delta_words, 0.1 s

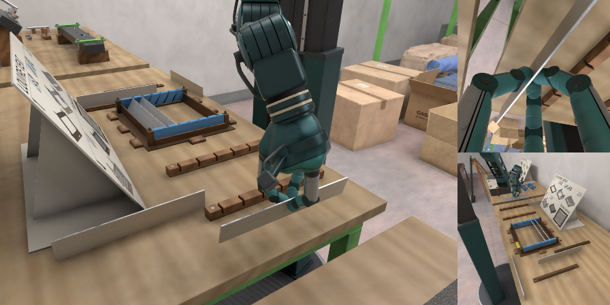R 99 331 466, 5 98 21, -52 -16 84, 0, tips 0 -10 152, 6 3 150, -5 3 151. Base. Camera 399, 0 47 88, 100 -1 0

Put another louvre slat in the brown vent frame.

R left 2 up 24 away 1 tipaway 6 tipleft 1 open 31t500528482i471483474m529483473 B500500500
